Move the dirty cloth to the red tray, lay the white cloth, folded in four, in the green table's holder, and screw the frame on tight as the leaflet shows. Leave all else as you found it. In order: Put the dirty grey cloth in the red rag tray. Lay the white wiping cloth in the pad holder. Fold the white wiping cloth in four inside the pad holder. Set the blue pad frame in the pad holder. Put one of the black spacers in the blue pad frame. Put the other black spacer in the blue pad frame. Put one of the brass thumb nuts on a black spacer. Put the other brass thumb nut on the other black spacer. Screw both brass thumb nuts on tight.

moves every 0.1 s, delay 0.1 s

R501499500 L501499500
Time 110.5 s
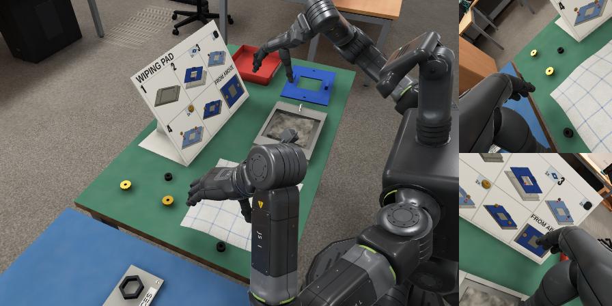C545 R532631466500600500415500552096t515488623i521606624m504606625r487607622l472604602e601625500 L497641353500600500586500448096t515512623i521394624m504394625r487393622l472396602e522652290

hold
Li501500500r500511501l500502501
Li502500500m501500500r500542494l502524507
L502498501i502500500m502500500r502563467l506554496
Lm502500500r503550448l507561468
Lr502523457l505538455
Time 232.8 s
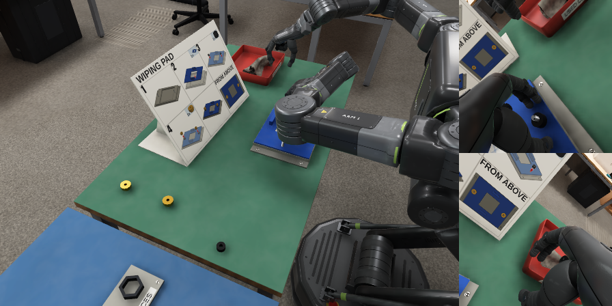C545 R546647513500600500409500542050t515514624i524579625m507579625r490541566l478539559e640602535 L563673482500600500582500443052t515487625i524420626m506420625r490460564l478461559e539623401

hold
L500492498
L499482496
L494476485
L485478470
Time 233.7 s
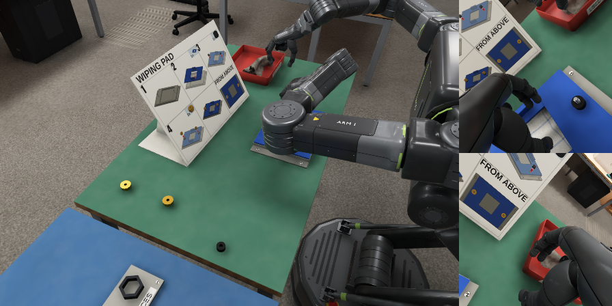C545 R545647513500600500409500542050t515514624i524579625m507579625r490541566l478539559e640602535 L554663465500600501582501443052t515487625i524420626m506420625r490460566l478460559e528618385

L472500442499502500500e484497435
L472500442e490496431
L471499442500501500500e497495428
L471499443e503493426
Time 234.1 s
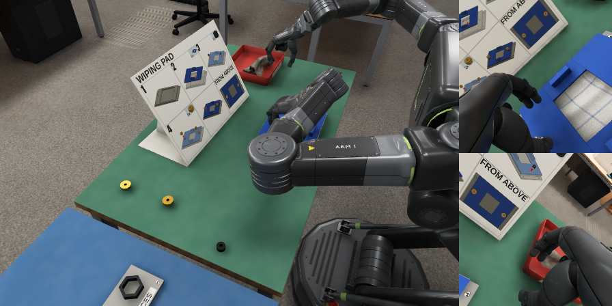C545 R545647513500600500409500542050t515514624i524579625m507579625r490541566l478539559e640602535 L541663440500600500581500441052t515487625i524420626m506420625r490460566l478460559e521617357

L471500442500501499500e511492424
L471498442499501500500e518489425
L472498442499501500500
L472499442500501500500
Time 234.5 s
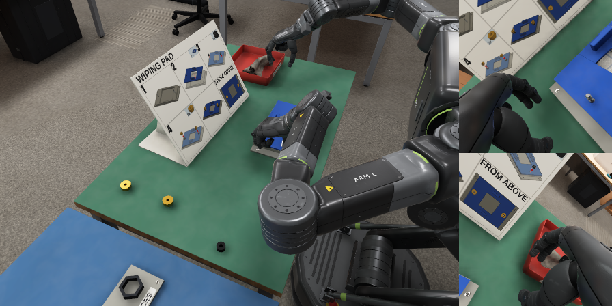C545 R545647513500600500409500542050t515514624i524579625m507579625r490541566l478539559e640602535 L529663416500600500580500440052t515487625i524420626m506420625r490460566l478460559e525613324

L471500442500501500500
L471500443
L471499443500501500500
L471499443500501500500
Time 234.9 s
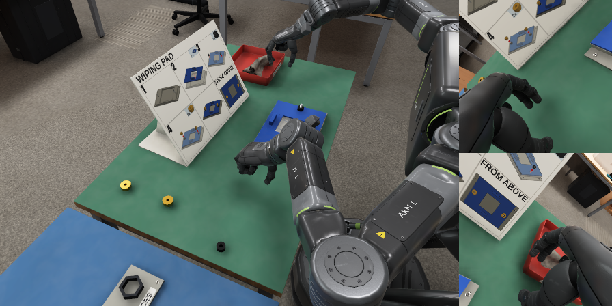C545 R545647512500600500409500542050t515514624i524579625m507579625r490541566l478539559e640602535 L516663391500600500579500439052t515487625i524420626m506420625r490460566l478460559e542609297

L471499443500501500500
L472499444
L473503446500501500500
L476510453
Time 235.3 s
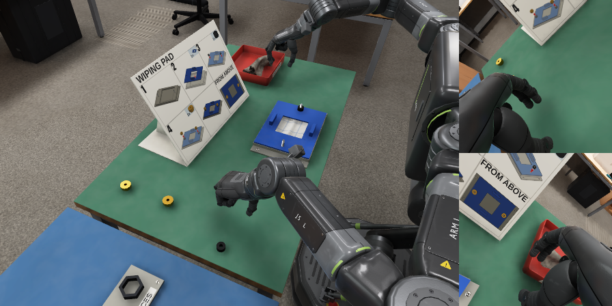C545 R545647512500600500409500542050t515514624i524579625m507579625r490541566l478539559e640602535 L504663366500600500578500438052t515487625i524420626m506420625r490460566l478460559e559605282

L482516464499501501500
L489519478
L495514490
L499506497
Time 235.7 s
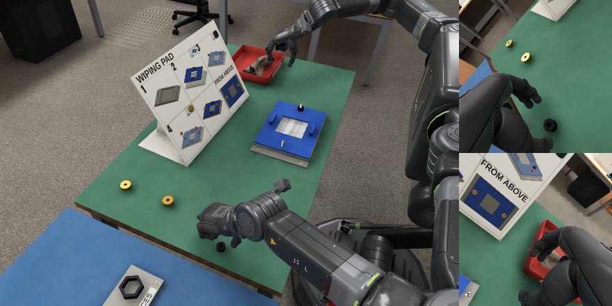C545 R545647512500600500409500542050t515514624i524579625m507579625r490541566l478539559e640602535 L495669351500600500577500437052t515487625i524420626m506420625r490460566l478460559e565603279

L500500500500500500500
L501499500
hold
L501503500t500495500i500505500m500505500
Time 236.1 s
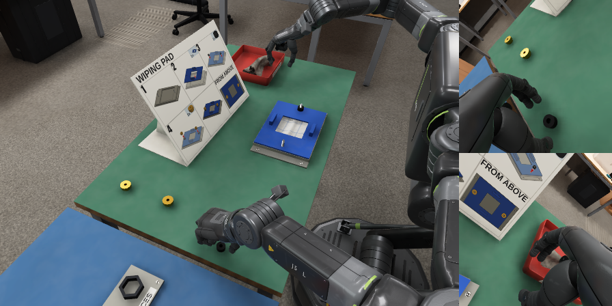C545 R545647512500600500409500542050t515514624i524579625m507579625r490541566l478539559e640602535 L495671350500600500577500437052t515487625i524420626m506420625r490460566l478460559e565603279

L500511501
L500516501t500495500i500505500m500505500
L500516500t500496500i500506500m500505500
L500511500t500496500i500506500m500505500
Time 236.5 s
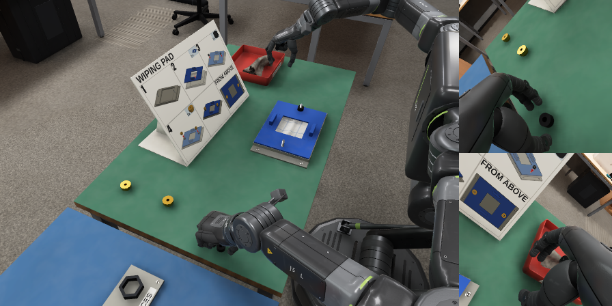C545 R545647512500600500409500542050t515514624i524579625m507579625r490541566l478539559e640602535 L495675350500600500577500437043t515482625i524425626m506424625r490460566l478460559e564604279

L501505501t500496500i500507500m500505500
Lt500495500i500507500m500505500
L501499500t500495500i500507500m500505500
Lt500495500i500507500m500505500
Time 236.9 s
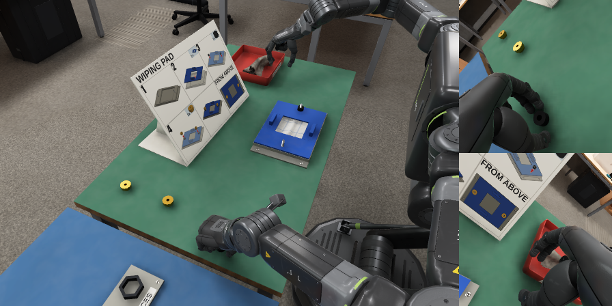C545 R545647512500600500409500542050t515514624i524579625m507579625r490541566l478539559e640602535 L495679350500600500577500437032t515478625i524433626m506431625r490460566l478460559e563605280

Lt500494500i500507500m500505500
Lt500494500i500507500m500505500
Lt500494500i500508499m500505500
Lt500499500i500504499m500505500
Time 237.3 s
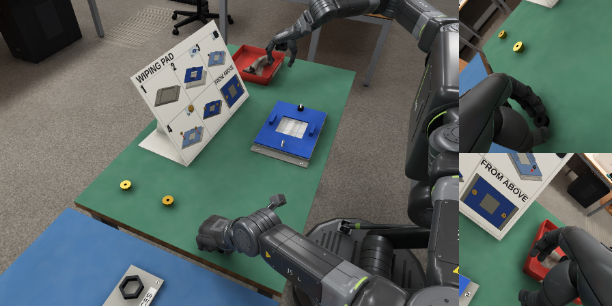C545 R545647512500600500409500542050t515514624i524579625m507579625r490541566l478539559e640602535 L495679350500600500577500437019t515472625i524440627m506437625r490460566l478460559e563605280

Lm500505500
Li499502499m500505500
Lm500503500
Lt501492498i499505498m500501498
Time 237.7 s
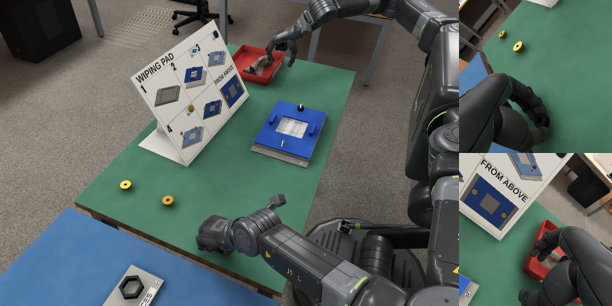C545 R545647512500600500409500542050t515514624i524579625m507579625r490541566l478539559e640602535 L495679350500600500577500437016t514472625i525441626m506443626r490460566l478460559e563605280

Lt501487497i498507498m500503498r500500498l501500498
Lt501484496i498508498m500504498r500500497
Lm500505498l501500497
L500498500t502486496i498509497r500500497
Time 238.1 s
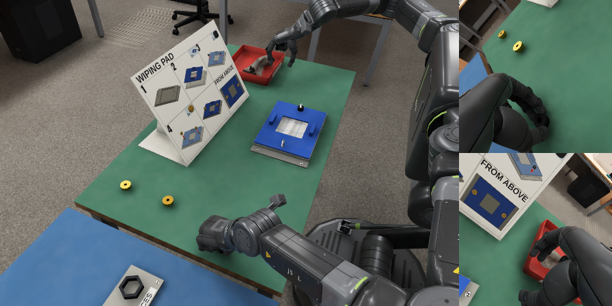C545 R546647512500600500409500542050t515514624i524579625m507579625r490541566l478539559e640602535 L495679350500600500577500437014t514471625i524442626m506443625r490460564l479460558e563605280

L501489501r500500497l500500498
L502477503l500500498
L504464508r500500497l500500498
L509458515
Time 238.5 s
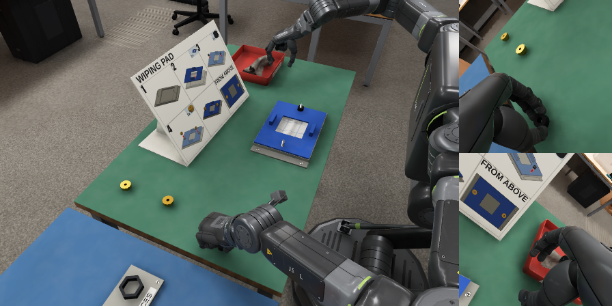C545 R545647512500600500409500542050t515514624i524579625m507579625r490541566l478539559e640602535 L495674350500600500577500437013t514470625i524442626m506443625r490460561l479460555e564604279

L517466530500499500500r500499497l500499498
L525481544
L528492552500499500500
L529497553500498500500r500499499l500499498e467505521
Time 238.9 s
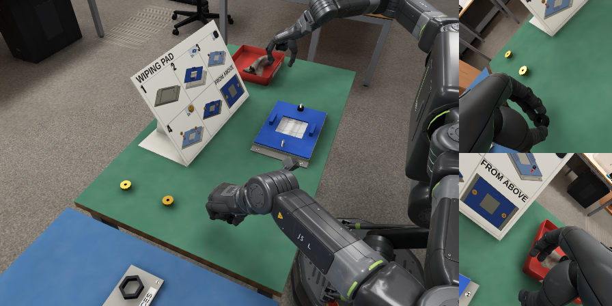C545 R546647512500600500409500542050t515514624i524579625m507579625r490541566l478539559e640602535 L502661362500600500578500437013t514470625i524442626m506443625r490459558l478459553e562604280

L529498553e462503528
L529497553500498500500e458505536
L531499554r499499499
L530499553
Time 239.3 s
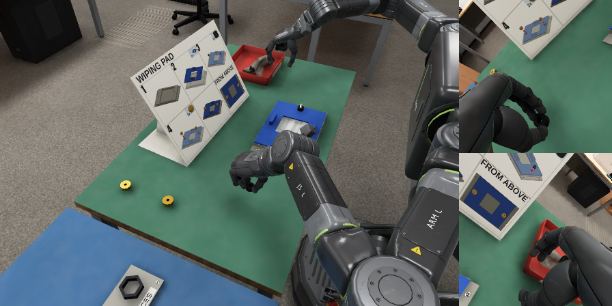C545 R545647512500600500409500542050t515514624i524579625m507579625r490541566l478539559e640603535 L514660385500600500580500439013t514470625i524442626m506443625r490458557l478459551e546606292

L530499553500499499500
L530498554500498500500
L531498554500498500500e467508571
L530499552501498500500e476506572
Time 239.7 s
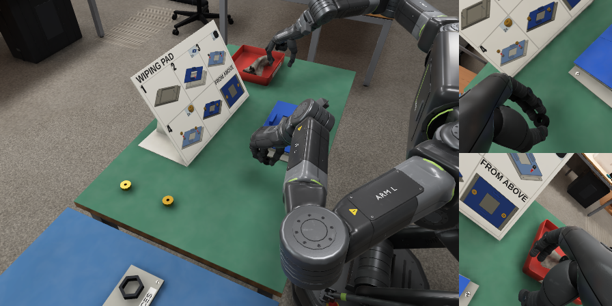C545 R545647512500600500409500542050t515514624i524579625m507579625r490541566l478539559e640602535 L527660408500600500581500441013t514470625i524442626m506443625r490458556l478458551e529611316

L528498548e484505568
L525498543500499500500e491504562
L519499532e496503547
L513499521
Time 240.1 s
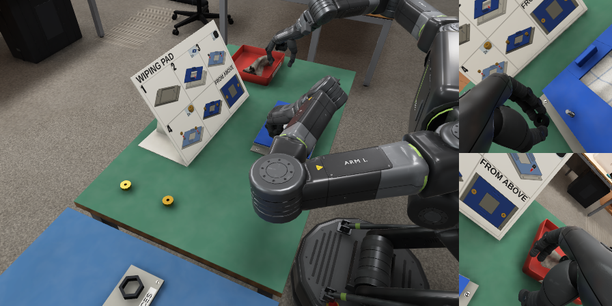C545 R545647513500600500409500542050t515514624i524579625m507579625r490541566l478539559e640602535 L538660429500600500582500443013t514470625i524442626m506443625r490458556l478458551e521613345

L507499509
hold
hold
hold
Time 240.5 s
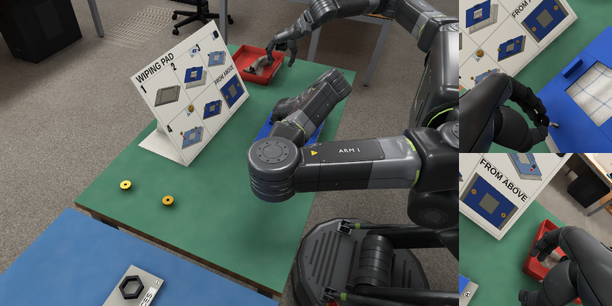C545 R546647513500600500409500542050t515514624i524579625m507579625r490541566l478539559e640602535 L542659435500600500582500443013t514470625i524442626m506443625r490458556l478458551e521614354

L499507499
L498514499
L498515499
L499512498t503487497i499509497r500499499
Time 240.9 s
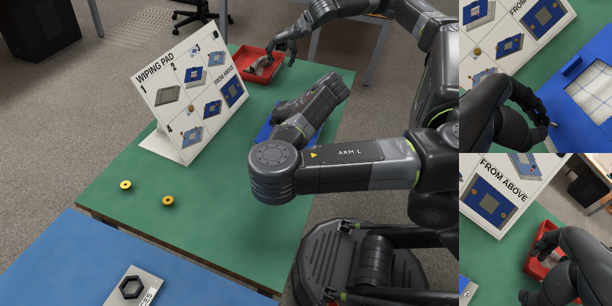C545 R546647513500600500409500542050t515514624i524579625m507579625r490541566l478539559e640602535 L541663435500600500582500443013t514470625i524442626m506443625r490458556l478458551e521616353

L500510498
L501508499
L500508499
L500510499
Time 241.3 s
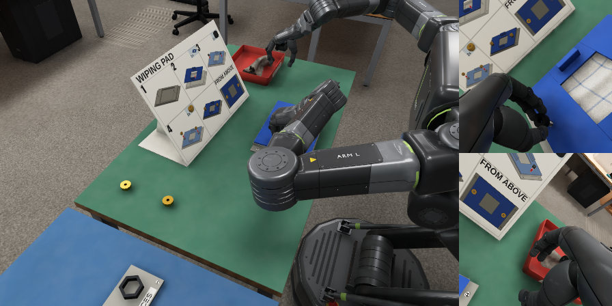C545 R546647513500600500409500542050t515514624i524579625m507579625r490541566l478539559e640602535 L541668435500600500582500443013t514471625i525442626m506443625r490457556l478458551e521619352

L500511499
L501510499e501503500
L501506499
hold
